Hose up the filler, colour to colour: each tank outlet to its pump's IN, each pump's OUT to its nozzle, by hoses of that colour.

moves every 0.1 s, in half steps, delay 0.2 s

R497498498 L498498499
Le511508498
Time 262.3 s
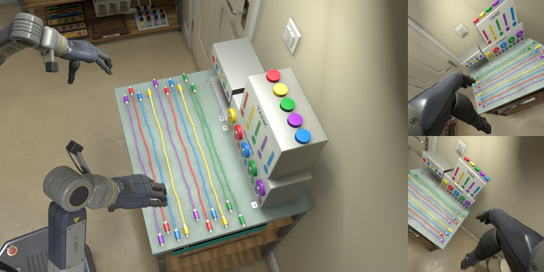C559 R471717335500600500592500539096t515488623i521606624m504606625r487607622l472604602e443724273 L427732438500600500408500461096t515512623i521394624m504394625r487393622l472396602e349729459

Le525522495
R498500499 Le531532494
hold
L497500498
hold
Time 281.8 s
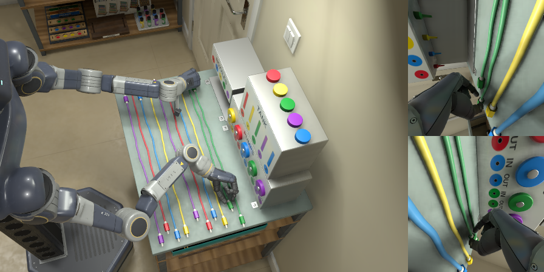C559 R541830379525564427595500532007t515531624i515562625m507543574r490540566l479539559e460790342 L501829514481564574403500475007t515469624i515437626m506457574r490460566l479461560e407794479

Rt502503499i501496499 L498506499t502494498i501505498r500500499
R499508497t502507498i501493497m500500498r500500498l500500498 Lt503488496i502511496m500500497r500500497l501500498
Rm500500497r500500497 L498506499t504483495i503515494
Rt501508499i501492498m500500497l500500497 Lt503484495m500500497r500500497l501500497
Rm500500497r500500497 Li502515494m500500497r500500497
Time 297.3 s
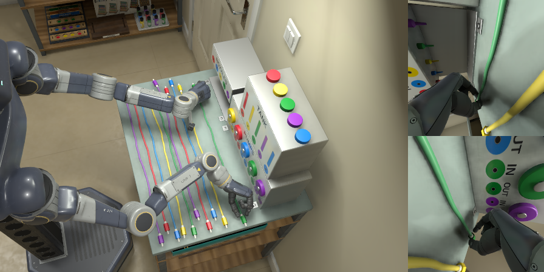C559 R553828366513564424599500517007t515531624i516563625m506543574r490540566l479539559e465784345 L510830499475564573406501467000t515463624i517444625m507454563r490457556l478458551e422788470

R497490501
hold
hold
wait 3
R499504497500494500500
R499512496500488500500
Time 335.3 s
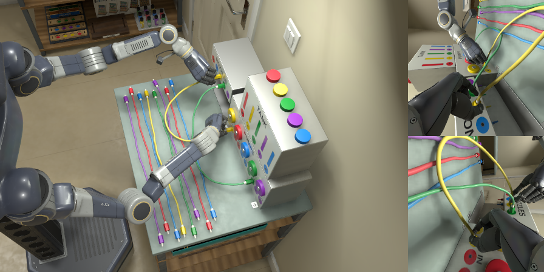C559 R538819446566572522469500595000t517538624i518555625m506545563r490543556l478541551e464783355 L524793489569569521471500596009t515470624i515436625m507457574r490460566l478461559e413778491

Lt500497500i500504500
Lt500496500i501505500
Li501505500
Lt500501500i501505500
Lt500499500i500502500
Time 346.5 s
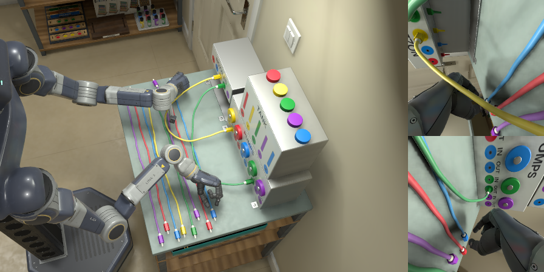C559 R525823372519564426597500524007t515531624i515563626m507544574r490540566l479539560e440805346 L487824503468564570409500458007t515469624i516438625m506456574r490460566l479461560e404801470

L492494498
hold
hold
R499500497 L498500499
R499508496500502500500 L498508499
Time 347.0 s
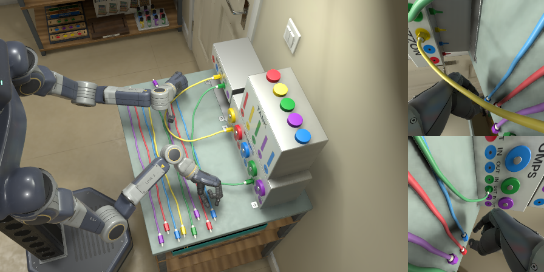C559 R525823372519564426597500524007t515531624i515563626m507544574r490540566l479539560e440805346 L486823503468564570409500458007t515469624i516438625m506456574r490460566l479461560e403801470

R500516494 L499516502
R500522494500502500500 L498522506
R501524492 L496524507
R500522494 L496522505
R497518495 L499516502
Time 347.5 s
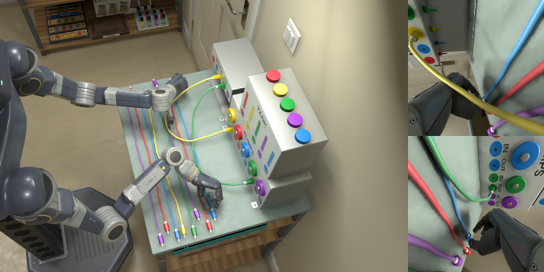C559 R526827371517564425597500523007t515531624i515563626m507544574r490540566l479539560e440805346 L486827504467564570409500458007t515469624i516438625m506456574r490460566l479461560e402802470

R497510497 L504510501
R499504497t500504500i501495500 L508504502t500495500i500503500
R501502498t500505500i501494500 L506502502i500504500
R498504499t500505500i501494500 L502502501t499495500i500504500
Rt500503499i500496499 L498502499t500499500i501504500
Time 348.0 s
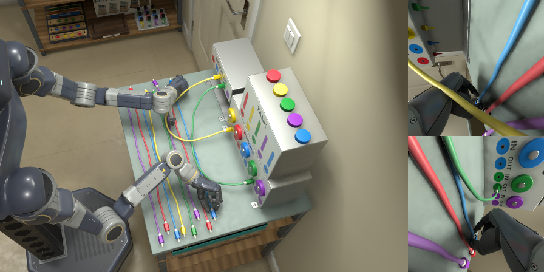C559 R526830371518564425597500523005t515533624i515561626m507544574r490540566l479539560e438806346 L487830505468564570409500458004t515467625i516439625m506456574r490460566l479461560e402802469

Rt500507498i501491497m500500498r500501498l500500499 L498502499t501496499
Rm500500497r500500497l500500497 Lt501490497i501509497m500500498r500500498l500500498
Rt501507498i502490497m500500497r500500497 Lt502483494i503515494m500500497r500500497
Rt501508498i502490497m500500497r500500497l500500497 Lt502484495i503516494m500500497r500500497l501500497
Ri502489497m500500497r500500497 Lm500500497r500500497
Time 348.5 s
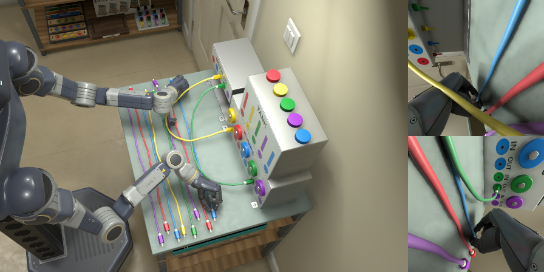C559 R526830371518564425597500523000t515536624i516558626m507544572r490540564l479539558e438806346 L487831505468564570409501458000t515463624i516442625m506456573r490460565l479461559e403802469

Rt501510497i502488496m500500497l500501498 Lm500500497r500500497l501499497
Rt501511496i502487495m500500497r500501498l500501498 Lm500500497r500500497
R497502497t501513496i502486495m500500497r500501498 L496500499t501485495m500500497r500500497l500500498
R495488496i503485494m500500497r500501498l500501498 L494488498m500500497r500499497l500500498
R489470494t501514495i503484494m500500497r500501498l500501498 L489470496e499496510
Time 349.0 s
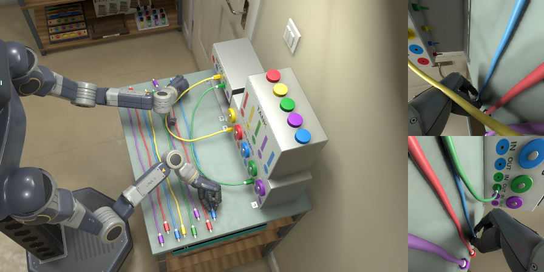C559 R526830371518564425597500523000t515537624i516557626m507544568r490541560l478540554e439806346 L487830505468564570409501458000t515462624i516443625m506456568r490460560l479460555e403802469

R479448493t501513496i502486495r500501498l500501498 L479446493500502500500t500490496i501511496m500500497r500499498l500499498
R464438488500498500500t500508498i501491497m500501498r499501498l500501498 L464434488500504500500t500492497i501510497m500500497
R438446482500494500500t500506498i501492497 L437448480500510500500t501490496i502512496r499499498
R415464477500490500500t501508498i502490497 L414466473500516500500t501488496i502513496m500499498l500499499
R402474473500486500500t501510497i502488496r500501499 L401478468500520500500t501486495i502514495r500499499
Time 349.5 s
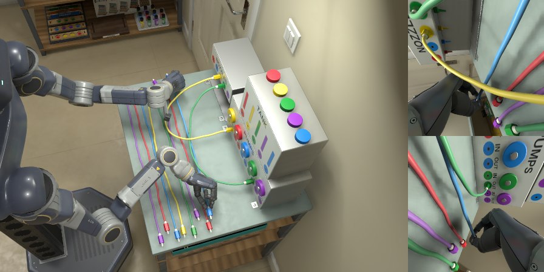C559 R520819369519564426597500524000t515537624i516557626m507545564r490542557l478542551e437807345 L482819503470564570408500460000t515462624i516443625m506456564r490459557l479459552e400803471

R404476473500482500500t501512496i502487495 L403480467499522502500t501484495i502515494r500498499
R426474489500474500500t501514495i502485494 L422472469499526502500t501484494
R453472504499468502500t501515495i503484494 L445462474500532500500i503515494
R478472516499466502500t501513496i503485495m500500499 L476456482500534500500t501486495i502513495
R495470522500466500500t500508498i501490497 L499454489499534502500t501488496i502512496
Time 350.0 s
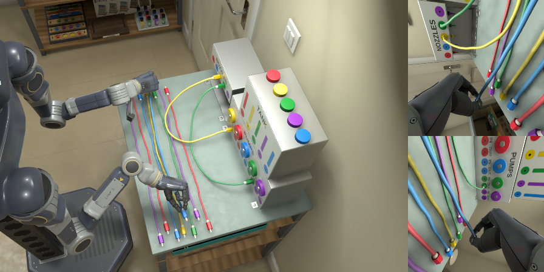C559 R498812365533565431590500543000t515537624i516556626m507545563r490543556l478542551e414814339 L459812495486565575402500482000t515462624i516443625m506455563r490457556l478459551e375813453

R501470523502464501500t499507498i500491497 L510454495499536502500t500493498i501507498
R500470525501464503500t500508498m500500501l501499501 L510452495500536500500t500492498i501508498m500500501r500500501
R499470523502464501500r500500501 L509450492498536499500e511494550
R499470523502464501500 L509452492498536499500i501509497e513490563
R501472523502464501500 L509454492497536501500t501490497l500500501e514486567
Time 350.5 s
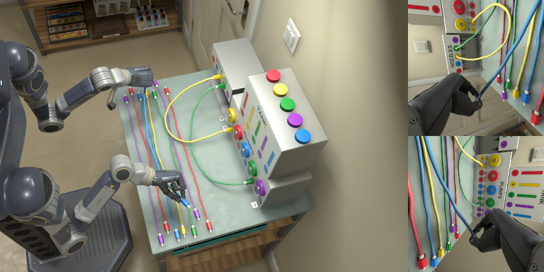C559 R497804372553566446571501570000t515537625i516556626m507545563r490543556l478541551e408814338 L460799492512566575401500515000t515463625i516443626m506455563r490457556l478459551e372814450

R507474523502464501500 L513456494497536501500t501489496i502511496
R515484526501464503500 L518460495497536501500t501491497i502509497
R524496531499464502500t501509497i502489497m500499501 L526466498497536501500
R535508534502464501500i502490497e537494489 L535476501497536501500r500501500
R543516537502464501500e540492486 L546484502497536501500l501500500
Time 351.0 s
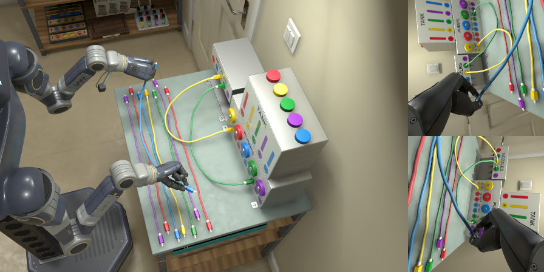C559 R500798380567567468543501590000t515537625i516557626m507545564r490543557l479541552e412814338 L466787490535567565412499548000t515463625i516443626m506455563r490457557l478459552e376809468

R549522537501464503500t500511497i501489496e545490489 L551488504497536501500t500490497
R550526539501464503500t501512496i502487495m500501499r500500499 L553490506497538503500t500491497m500501501
R552528540501464503500t501514496i503486495l500501499 L554492507497536503500t500490497
R552528540501464503500t501515495i503484494 L555494505496536501500t500491497
R550526539501464503500t501517494i502483493m500500499 L554492507496536501500
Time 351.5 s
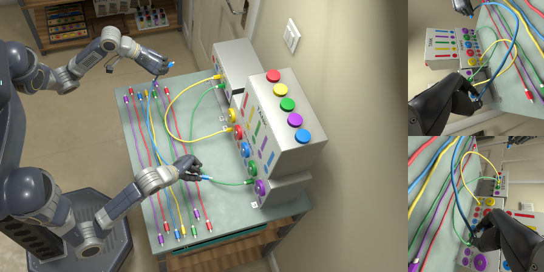C559 R512803390572568490514501599000t515537625i516556626m507545564r490543557l479541552e424811335 L478784491552569550431498573000t516463625i517443626m507455564r490458557l478459552e382800484

R553528538501464503500i502482493 L556492507497536501500
R556534535502468501500t501517494 L562496509499534502500
R560540530502474501500 L565502512499530502500
R558540523502482501500 L564508516498522499500
R551534516500488500500 L560512517498514499500
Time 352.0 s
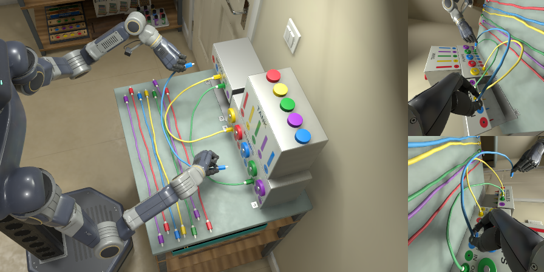C559 R529813403570570515479500598000t517537625i519555626m507545563r490543556l478542551e440805333 L497783493564572527462499593000t516463625i517443626m507456564r490458557l478459552e394788494

R540522513 L548510515500508500500t500490497
R531510508 L532506510
R515504505t499515495i499484494r500501499 L516502503t500491497
Rt499510497i499489496
Rt499509497i500491497
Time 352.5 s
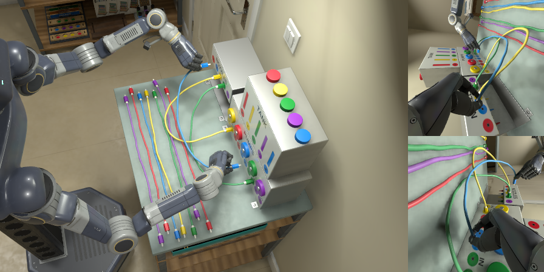C559 R542820407568570520471500596000t517537625i519555626m507545563r490543556l478542551e451798336 L511786497566572520471500596000t516463625i517443626m507456564r490458557l478459552e406779495

Rm500500501r500499501l500499501
R499498497
hold
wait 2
L504512501
L511526504
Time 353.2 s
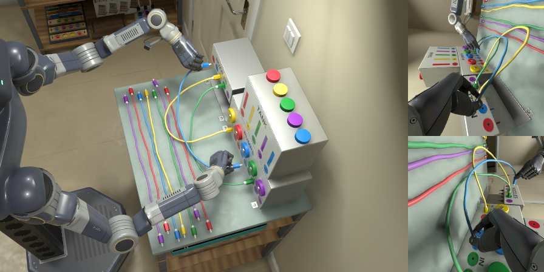C559 R542820407568570520471500596000t515536625i516556626m507545564r490542557l478541552e452797336 L511786497566572520471500596000t516463625i517443626m507456564r490458557l478459552e406779495

L515532505e508498496
R500498500 L515528505
R505498504 L513516504
R512496510 L512504502
R514496509 L510498501
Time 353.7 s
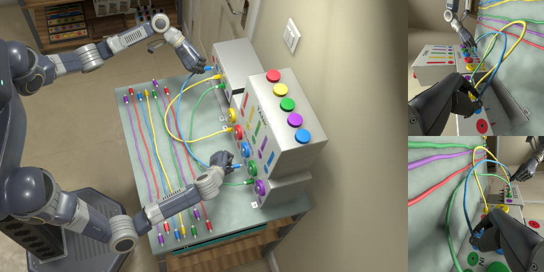C559 R542820407568570520471500596000t515536625i516556626m507545564r490542557l478541552e452797336 L514792498566572520471500596000t516463625i517443626m507456564r490458557l478459552e407779494

R513498504 L511496504
R514498502 L515498505
R515498505 L516498503
R514498502t500512496i502489496 L512498502t500490497
R511500499501500498500t500513496i502487495 Lt500489496i501511496m500499499
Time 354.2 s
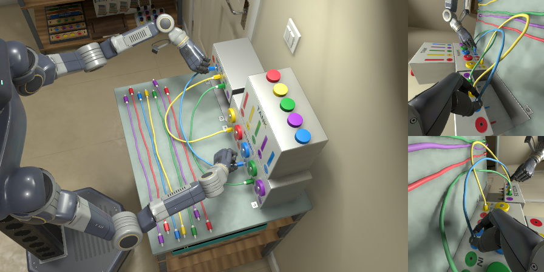C559 R546820409568571520471500596000t516536625i516556626m507545564r490542557l478541552e455795338 L518793500566572520471500596000t516463624i517443626m507456564r490458557l478459552e411777494

Rt500515495i502485494m500500499r500501499 Lt500487496i501512496
Rt500516495i502484494l501501499 L506500502t500486495i501514495r500499499l500500499
Rt501521493i504479492 L508500502t501481494i503518493
R513498498t503530487i506470485 L513502506t503472488i505527487
R522498497t503532485i507468483 L518502508t503469485i505530484
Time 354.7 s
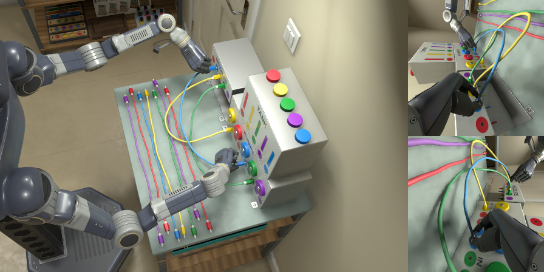C559 R547819410568570521471500596000t516537625i516556626m507545563r490543556l478541551e456793339 L519793500566572520471500596000t516462624i516443626m507455563r490457557l478459552e412776493

R530498497i507468483 L527502509t502469485i504531484
R536500499 L532502510
R537500501t503532485 L534504511m500500499
R539500502 L536504513
R539500502 L537504514
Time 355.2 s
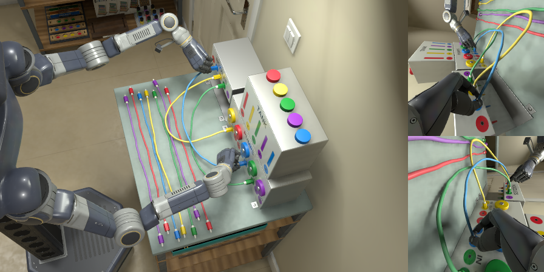C559 R548819410567571521470500595000t517537625i516555626m507545563r490543556l479542551e459791340 L521793500566573519472500596000t517461624i518443626m507455563r490457556l478459551e415773493

hold
hold
R525500500 L524504510
R513500498 L511502506i504530484
R503500497t501523490i504477489m500499502r499499502l500499501 L500500500t500479490i502523489m500501503r500501502l500501501
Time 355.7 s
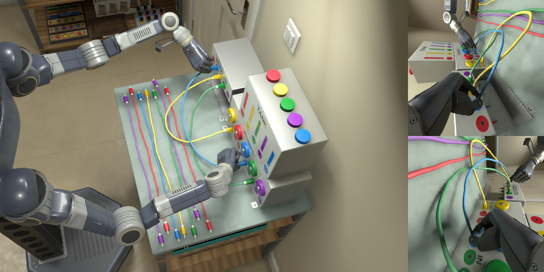C559 R548819410567571521469500595000t517537625i517555626m507545563r490543556l479542551e460790341 L521793500565573518472500596000t517461624i518443626m507455563r490457556l478459551e417771492

R493498496t499506496i501494496m500498506r500497504l501497504 L492498498t499495497i500506496m500502507r500501503l501502506
R493498496t498494499i499507499m499499509r500499506l500499505 L493496496t498507500i498494500m500500508r500502508l501502505
Rt498492500i499508499m499500508r500499504l500499507 Lt498509500i498493500m500500506r500502507
Rt499492501i499509500l500499505 Lt498510501i497493500m500500505l500500502
R493494496t499496501i499505501m500500502r500500502 L492494498t499506501i499496500l500500502
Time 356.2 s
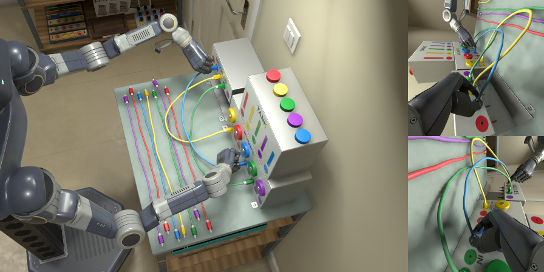C559 R548820410568570520471500596000t516536624i516557625m507543569r490541560l479540554e457793339 L521793500566572520471500596000t516463624i517442625m507456569r490458560l479461555e413776493

R490488497t500499500i500501500m500500501r500500502 L487486496t500501500i500499500r500500502
R485476495t500501500i500499500r500500502 L477474493501498498500l500500502
R473466487500506500500r500500502 L456466486501490498500i500501500e463520511
R463462478503512499500 L433468479501482498500t500499500e443536509
R457470470503520497500 L414476473499476496500e428556496
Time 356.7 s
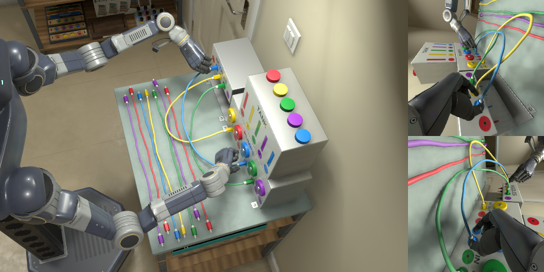C559 R546817409568570520471500596009t515529624i515564625m506544574r490541564l478539559e456794338 L518790500567572520471500596010t515471624i516436625m507456574r490460566l478461558e410777494

R455476463503526497500r500499501 L405484470498470493500e422566481
R454480460504530495500 L402486467499466491500
R456480461504530495500t500501500 L406488466498464493500
R458480461504530495500t501507499i501495499 L413494470498464493500t501493498i501507498m500500499r500500499
R458480461504530495500t500501500i500499500 L424502474498466493500t500499500i500501500m500500501r499500500
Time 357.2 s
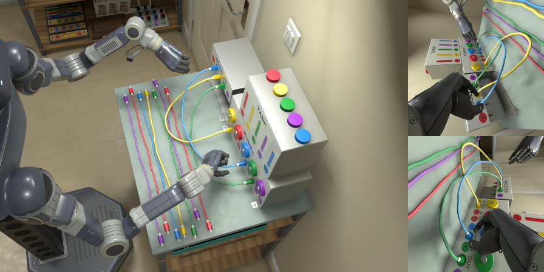C559 R535809400573568508491498600009t515530625i515564625m506544574r490540566l479539559e443804334 L495784493563568536448503585009t515470624i515436625m507456574r490460566l478461559e390792491

R461484464504530495500 L442512479497466495500t501491498i501509498m500500499r500500498l501500499
R467488466504532495500 L455520484497464497500t501483494i502516494m500500497r500500497l501500497
R472494468504532495500 L468528490499464497500t499503501i499497501m499500500r500500501l500500501
R480500471503530497500 L475534492498464499500r500500502l500500502
R486506472501530498500 L478536491498464499500m500500502r500500502l500500502
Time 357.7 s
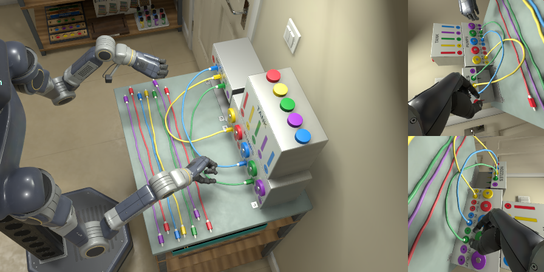C559 R525804389576564489520494598006t515532624i516562625m506544574r490540566l479539559e427811336 L476786488552566554423509563000t516460622i517447623m507456572r490460564l479461558e378807473

R491508474501530498500 L478536491498464499500t500504501m500500501
R493510475501532498500 L477536493500464500500
R493510477500532500500 L475536492502464501500i500499500
R495510477499530502500 L475538492501464503500
R495510475499530502500 L477540493501464504500
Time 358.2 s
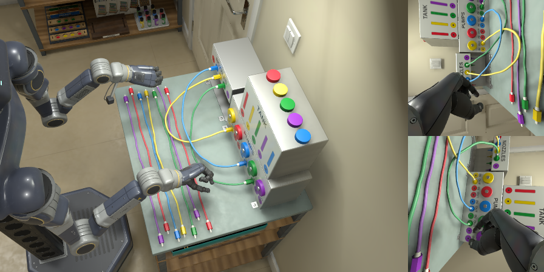C559 R521806381571563468547491588007t515531625i516562625m506544574r490540566l479539559e418813338 L469796486532567567406511533006t515469624i515438625m506456574r490460566l479461559e373813453

R495510475497532501500 L477540495501464504500
R495512477497532503500 L475538494503464505500
R497510478499530504500 L475540494503464505500
R497510476499530504500 L477540495502464507500
R495510475496530505500 L478538497502464507500
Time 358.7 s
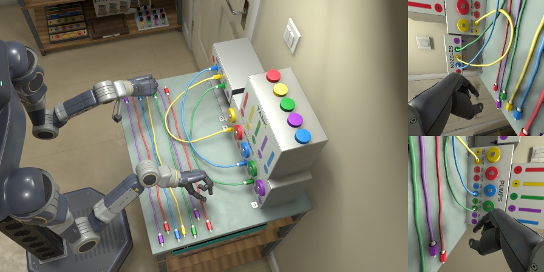C559 R520809375559563450569493572007t515531625i516562625m506544574r490540566l479539559e419813339 L463806485508567573400508503007t515469625i516438625m506456574r490460566l479461559e369814442

R495510477496530505500 L485538500503466505500
R495510477499530504500 L515536507503472505500
R497510476499530504500 L546530515501480504500e576482598
R500516479497530503500 L565520521499490504500
R505522483497528501500 L571514522
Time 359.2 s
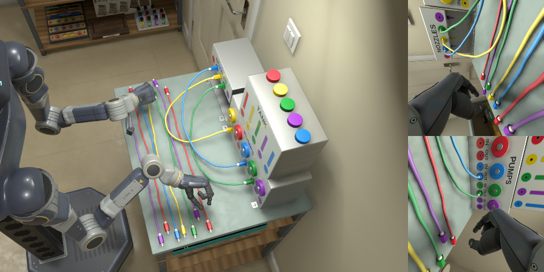C559 R518812367538565434588497547007t515531625i516562625m506544574r490540566l479539559e424812342 L458818484478565573405503469007t515469625i516438625m506456574r490460566l479461559e374814450

R511530485499526502500 L571510521
R517534486499522502500 L565508519500502500500
R515532492500516500500e526490504 L554506515
R509524497500512500500 L538504512
R505512497 L519500506
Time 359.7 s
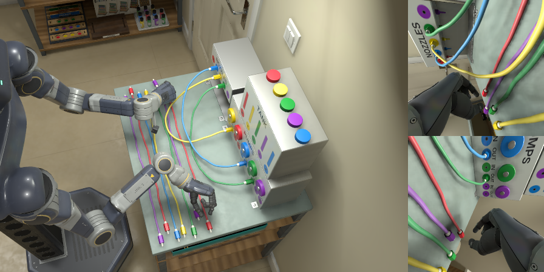C559 R520819362518564425597500523007t515531625i516562625m506544574r490540566l479539559e431809344 L477822490473564572406500465007t515469625i516438625m506456574r490460566l479461559e394807466

hold
L496498499500500500500
hold
hold
hold
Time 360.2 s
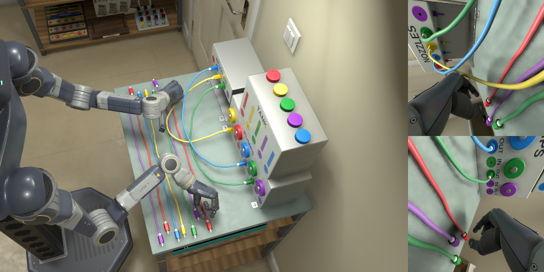C559 R521823362514564424598500518007t515531625i516562625m506544574r490540566l479539559e433808345 L483823492473564572406500465007t515469625i516438625m506456574r490460566l479461559e398804468

hold
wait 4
R500508500 L496508501
R501516498500502500500 L494518505
R500522494 L493524508
R501524492 L493524508500502500500
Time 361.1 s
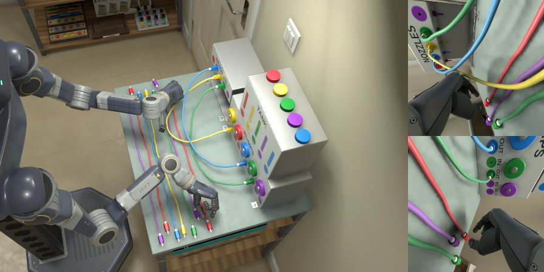C559 R522824362514564424598500518007t515531625i516562625m506544574r490540566l479539559e433808344 L482823492473564572406500465007t515469625i516438625m506456574r490460566l479461559e398805468

R500522494 L494522506
R499518496 L495516503
R504510499 L498510499
R508504502t500504500i500497500 L498504499t500495500i500504500
R508502502t501505500i500496500 L498502499t500494500
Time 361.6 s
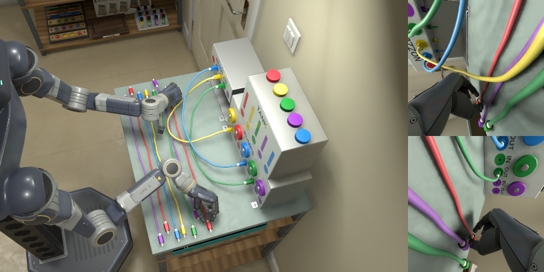C559 R522829361513564424598500517007t515531625i516562625m506544574r490540566l479539559e432809344 L481829494474564572406500466007t515469625i516438625m506456574r490460566l479461559e395806467

R502502501t500505500i500496500 L498502499i500505500
R498504499t500505500i500496500 L498502499t501495499i501504499
Rt500503499i500498499 Lt501490497i501509497m500500498r500500498l500500499
Rt501508497i501492497m500500499r500500498l500501499 L498504499i502509497m500500497r500500497l500500497
Rt501513495i502487495m500500497r500500497l501500497 Li502508498m500500497r500500497
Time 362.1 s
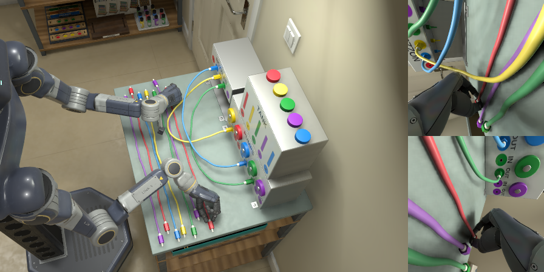C559 R524830361513564424598500517001t515535625i516559626m506544574r490540566l479539559e433809344 L481830494474564572406500466002t515465625i516440626m506456574r490460566l479461559e395806467

Rt502515495i503485495r500500497l501501497 Lt501491497i502509497m500500497r500500497l501499497
Rm500500497r500500497 Lt501490497i502510497m500500497r500500497
R496504499502502501500m500500497r500500497l501500498 Lt501489496i502511496m500500497r500500497l501499498
Ri502485495m500500497r500500497l500500498
Rm500500497r500500497l500500498 Lt501487495i502513495m500500497r500499498l500500498
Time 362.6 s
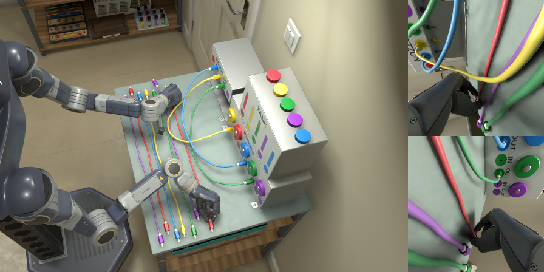C559 R524830361514564424598500518000t515538624i516557625m506544571r490540563l479540556e433809344 L481830494474564572406500466000t515463624i516443625m506456570r490460562l479460556e395806467

R497502497t501515494m500500497r500500497l500500498 L496500499
R493488496 L494486498t501485495i502515495m500500497r500499498l500499498
R487468496i503485494m500500497r500501498l500501498 L490468497
R475444492500496500500t501511496i502490496m500500497 L479446493t501490497i502510497m500500497r499499498l500499498e497498510
R459434489500492500500t501507498i501494498 L464436487500504500500t500493498i501506498m500499498
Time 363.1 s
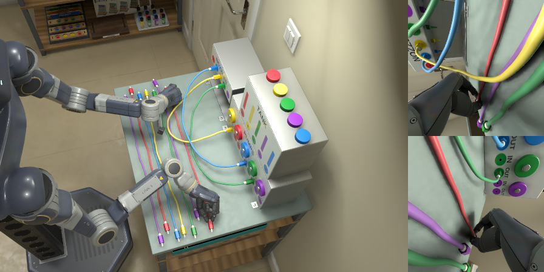C559 R523830361513564425599500517000t515538624i516556625m506544566r490540558l479540553e433809344 L481830494474564572406500466000t515463624i516444625m506456566r490459559l479459553e394806466

R432446483500486500500t500508498i500493498r499502499l500501499 L438444478500510500500t500491498i501507498
R411462476498480499500t500510497i501491497 L416460473500514500500t500489497i501509497r500499499
R407468483498472499500t501512496i502490496m500501499 L414464473500522500500t501488496i502511496
R417468497500468500500t501514496i502488496r500501499 L428458477500528500500t501486495i502513495
R448468519501466503500t501515495i502487495 L461454490500532500500t501484495i502515495
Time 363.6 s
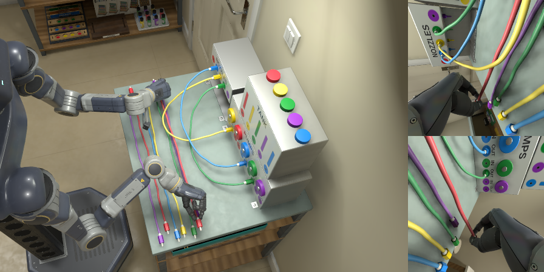C559 R510816358521565427596500528000t515537624i516557625m506544564r490542556l478541551e420813341 L469816489479565573404500473000t515463625i516444626m506455563r490458557l478458551e384810462

R478470537499464502500t501513496i502488496 L491452503499534502500t501486495i502513495m500500499
R493470548499462502500t501511496i502489496 L505452510499536502500t501488496i502511496
R494470551502462501500t500507498i501493498 L507452511500536500500t501489497i502510497
R491468548502462501500m500499501r500500501 L503452509500536500500t501487496i502512496
R490468545502464501500l500500501 L501450509498538499500t501485495i502513495e508490555
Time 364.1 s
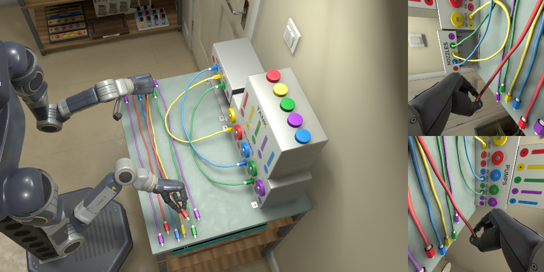C559 R498808364544565438582501558000t516538624i517557625m506545563r490543556l478542551e406814338 L461804487502565576400500503000t515463625i516444625m506455563r490457556l478458551e372814450

R494468546502464501500 L503452509497538501500t501483494i502515494
R497470547501462503500 L508456509497536501500t501482493i503516493
R503478549501462503500t500509497i501492497 L513460511497536501500
R511488552501462503500l501500500 L519464512497536501500
R524502558501462503500 L529474515497538501500t501484495i502515495
